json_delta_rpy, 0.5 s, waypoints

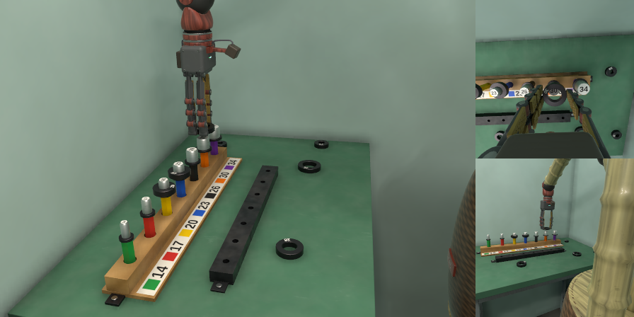R 749 -113 946, 1 0 -100, -1 -100 0, 52. Camera 419 789 1268, 24 -88 -40, -97 -25 -3

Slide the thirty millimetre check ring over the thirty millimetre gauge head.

{"arm": {"position": {"x": 2.5, "y": 3.0, "z": -14.5}, "rotation": {"roll": -0.3, "pitch": 0.1, "yaw": 0.4}, "grip": 0.35}}
